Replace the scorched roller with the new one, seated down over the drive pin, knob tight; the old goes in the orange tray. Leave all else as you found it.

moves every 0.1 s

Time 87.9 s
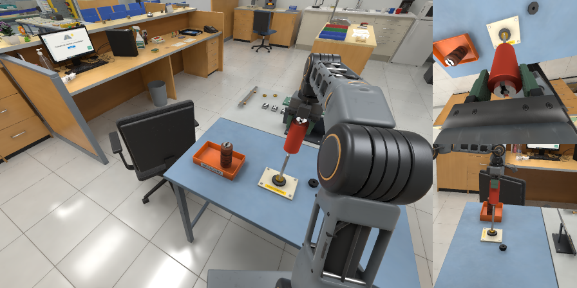C542 R568601375500600500584500446054e549550292

R500516501
R499514500
R499513499
R500514500501500500500
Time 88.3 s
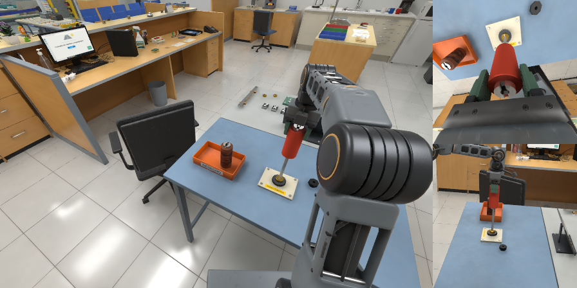C543 R568607375500600500584500446054e549550292

R501519500
R501524500
R500534500
R500541500
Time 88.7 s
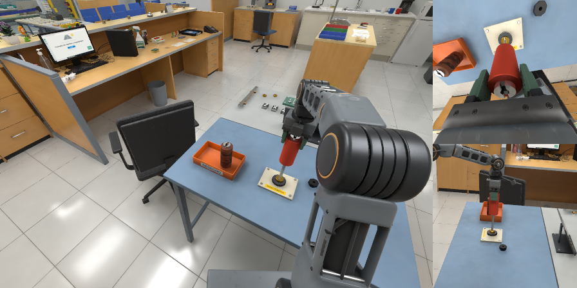C542 R568620375500600500584500446054e550551293

R500544500
R500540500
R500533500
R500526500
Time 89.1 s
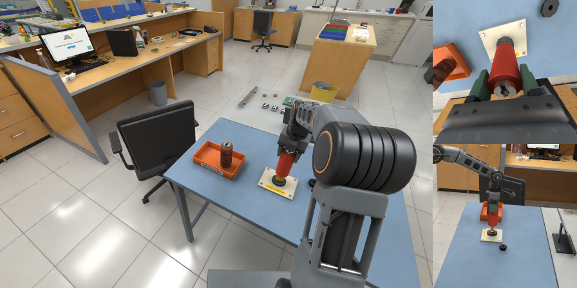C543 R568635374500600500584500446054e551553297

R500519500
R501513500
R500508500
R500506500
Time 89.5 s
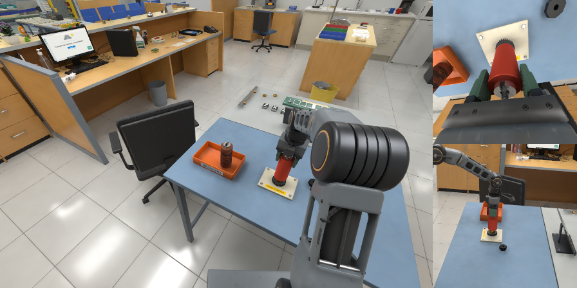C543 R568641374500600500584500446054e551555299

R500503500
hold
hold
R500502500500500500522
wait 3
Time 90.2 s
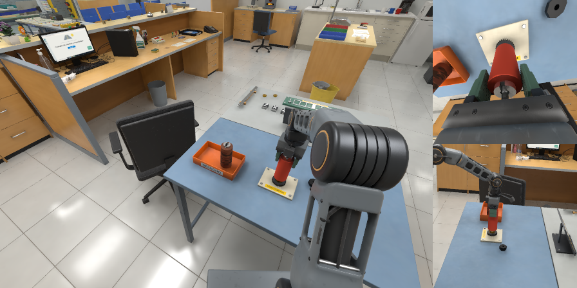C542 R568642375500600501584500446055e551555300

hold
hold
hold
hold
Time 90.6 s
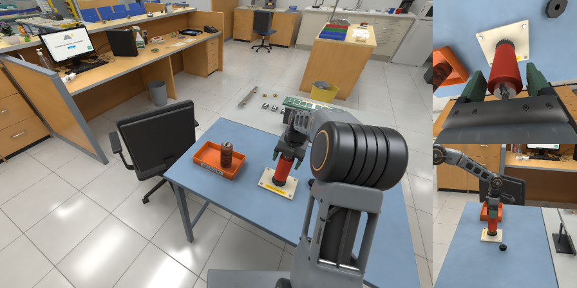C543 R568642374500600500584500446076e551555300

R500493500
R500481500
R500470500500502500500
R500463500500505500500
